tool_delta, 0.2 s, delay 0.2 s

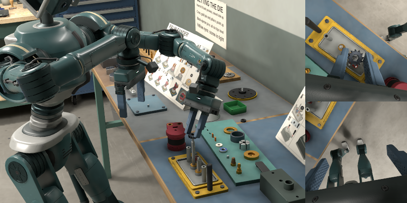R -94 569 1328, 0 100 0, -40 0 -92, 110. L 83 689 1369, -35 88 -31, -67 0 74, 29. Base. Camera 832, -2 39 92, 100 6 0

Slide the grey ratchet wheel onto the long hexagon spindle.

R500500500 L496501509500499499471 B500500500
